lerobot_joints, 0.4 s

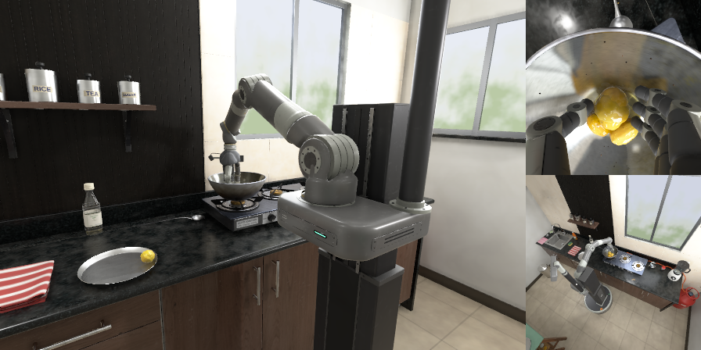R joints 88 56 -17 62 -5 82 -4, -5 -679 1007, 6 8 -99, -58 -81 -10, 67, tips 0 -46 176, 30 44 178, 0 44 178, -30 44 178. Torso joints 854. Base. Camera 585 495 1346, -54 -81 -21, -83 55 1
{"j1.pos": 87.7, "j2.pos": 56.3, "j3.pos": -17.5, "j4.pos": 62.4, "j5.pos": -4.8, "j6.pos": 81.8, "j7.pos": -4.0, "grip.pos": 44, "thumb_x.pos": 0.0, "thumb_y.pos": -46.5, "thumb_z.pos": 176.0, "index_x.pos": 30.3, "index_y.pos": 44.2, "index_z.pos": 178.4, "middle_x.pos": 0.0, "middle_y.pos": 44.3, "middle_z.pos": 178.5, "ring_x.pos": -30.3, "ring_y.pos": 44.0, "ring_z.pos": 178.1, "t1.pos": 854.1, "forward.pos": 0.0, "left.pos": 0.0, "turn_left.pos": 0.0}

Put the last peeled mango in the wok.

{"j1.pos": 87.4, "j2.pos": 54.8, "j3.pos": -17.9, "j4.pos": 61.5, "j5.pos": -6.2, "j6.pos": 84.8, "j7.pos": -4.7, "grip.pos": 47, "thumb_x.pos": 0.0, "thumb_y.pos": -48.5, "thumb_z.pos": 176.0, "index_x.pos": 30.3, "index_y.pos": 46.2, "index_z.pos": 178.4, "middle_x.pos": 0.0, "middle_y.pos": 46.3, "middle_z.pos": 178.5, "ring_x.pos": -30.3, "ring_y.pos": 46.0, "ring_z.pos": 178.1, "t1.pos": 854.2, "forward.pos": 0.2, "left.pos": 0.0, "turn_left.pos": 0.0}
